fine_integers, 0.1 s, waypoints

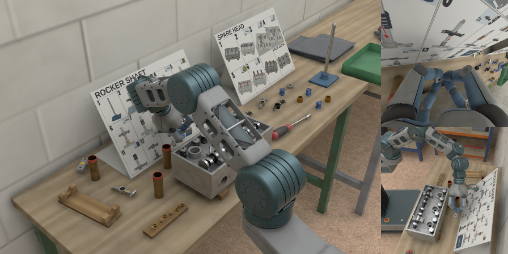R 609 -437 97, -5 -56 -83, -83 -44 35, 8, tips 0 -18 156, 10 0 152, 0 9 152, -22 0 157. Base. Camera 38 570 908, 38 -73 -57, -89 -46 -1
60876,-43725,9660,22600,-12276,3137,810,0,-1764,15621,979,0,15173,0,946,15167,-2228,0,15748,0,0,0

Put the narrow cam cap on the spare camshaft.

59936,-43094,14430,23493,-11100,3100,0,0,-477,14948,-73,0,14539,0,-52,14519,172,100,14348,-1,0,0
